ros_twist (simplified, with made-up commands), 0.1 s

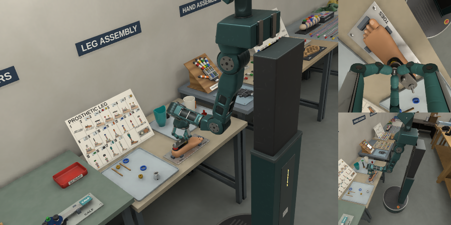R 453 -22 85, 0 1 -100, -33 94 0, 13, tips 0 -15 136, 13 8 136, -13 7 136. Base. Camera -624 991 1119, 66 -57 -50, -71 -70 -14

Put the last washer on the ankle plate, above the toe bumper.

twist: {linear: {x: -0.009, y: -0.001, z: -0.024}, angular: {x: 0.00, y: 0.00, z: 0.00}}
gripper: {position: 0.000}
thumb: {thumb_x: 0.000, thumb_y: -0.012, thumb_z: 0.001}
index: {index_x: 0.010, index_y: 0.010, index_z: 0.013}
middle: {middle_x: -0.012, middle_y: 0.011, middle_z: 0.010}
cmd_vel: {linear: {x: 0.000, y: 0.000}, angular: {z: 0.00}}
